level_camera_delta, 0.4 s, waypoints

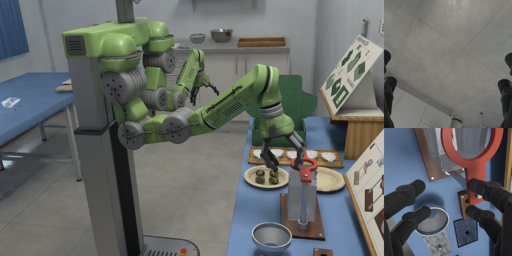R 247 486 925, 26 96 -11, 89 -28 -35, 47, tips 18 -33 147, 18 30 147, -18 30 147, -18 -30 147. L 41 572 1911, 16 94 30, -92 25 -30, 126, tips 18 74 147, 18 -74 147, -18 -74 147, -18 74 147. Base. Camera 706, -2 37 93, 100 5 0

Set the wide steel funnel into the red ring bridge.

R437544436500523499480t500511499i500490499m500488499r500511499 L501501500500500501500 B500500500
